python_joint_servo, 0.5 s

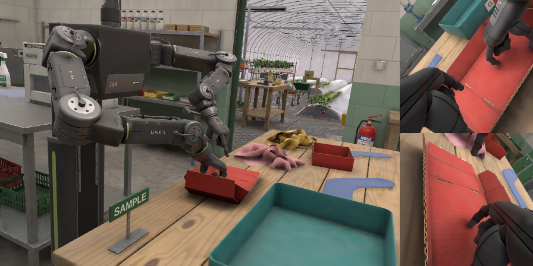R joints 52 35 -77 98 53 -48 9, 495 -41 9, 1 -1 -100, 59 81 0, 43, tips 13 1 100, 13 77 101, 5 37 62, -8 34 55, -18 33 50. L joints 87 43 -115 127 32 -65 89, 442 93 79, 0 1 -100, -97 24 0, 61, tips 13 11 103, 13 -89 104, 5 -36 62, -8 -34 56, -18 -33 50. Torso joints 747. Base. Camera 862 -899 394, -43 87 -23, 89 46 8
right.servo_j([0.913, 0.619, -1.346, 1.715, 0.917, -0.835, 0.161])
right.gripper.move(0.043)
right.move_thumb(0.013, 0.001, 0.100)
right.move_index(0.013, 0.077, 0.101)
right.move_middle(0.005, 0.037, 0.062)
right.move_ring(-0.008, 0.034, 0.055)
right.move_little(-0.018, 0.033, 0.050)
left.servo_j([1.519, 0.744, -1.999, 2.211, 0.554, -1.133, 1.558])
left.gripper.move(0.061)
left.move_thumb(0.013, 0.011, 0.103)
left.move_index(0.013, -0.089, 0.104)
left.move_middle(0.005, -0.036, 0.062)
left.move_ring(-0.008, -0.034, 0.056)
left.move_little(-0.018, -0.033, 0.050)
torso.move(0.747)
base.move(0.000, 0.000, 0.000)

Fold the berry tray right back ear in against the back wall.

right.servo_j([0.900, 0.615, -1.353, 1.694, 0.920, -0.813, 0.146])
right.gripper.move(0.044)
right.move_thumb(0.013, 0.002, 0.101)
right.move_index(0.014, 0.079, 0.101)
right.move_ring(-0.008, 0.033, 0.054)
left.servo_j([1.450, 0.728, -2.043, 2.055, 0.481, -1.001, 1.544])
left.move_index(0.012, -0.089, 0.103)
left.move_ring(-0.009, -0.033, 0.056)
torso.move(0.745)
